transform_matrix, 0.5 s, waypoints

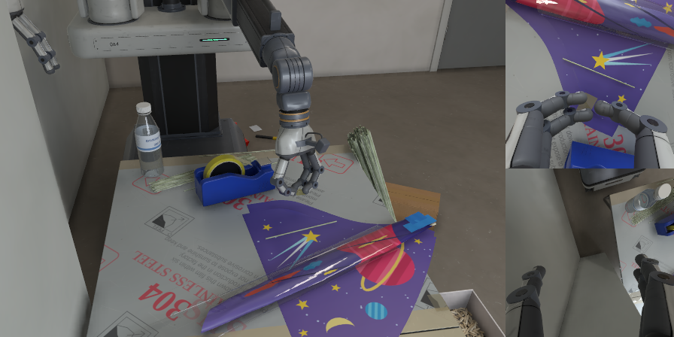R 611 -281 324, 0 0 -100, 19 98 0, 126, tips 0 -75 146, 12 74 147, -12 74 147. L 732 248 59, 23 4 -97, 51 -86 8, 5, tips 0 15 130, 12 -12 132, -12 -3 129. Camera 1495 50 626, -83 11 -54, 14 99 0
right matrix: -0.982 0.191 -0.002 0.611 0.191 0.982 0.004 -0.281 0.002 0.004 -1.000 0.324; gripper: 0.126; thumb: 0.000 -0.075 0.146; index: 0.012 0.074 0.147; middle: -0.012 0.074 0.147
left matrix: 0.830 0.507 0.234 0.732 0.512 -0.858 0.044 0.248 0.223 0.083 -0.971 0.059; gripper: 0.005; thumb: 0.000 0.015 0.130; index: 0.012 -0.012 0.132; middle: -0.012 -0.003 0.129

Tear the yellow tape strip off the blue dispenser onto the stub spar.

left matrix: 0.775 0.578 0.256 0.753 0.587 -0.808 0.046 0.241 0.234 0.115 -0.965 0.044; gripper: 0.000; thumb: 0.000 0.011 0.127; index: 0.012 -0.006 0.129
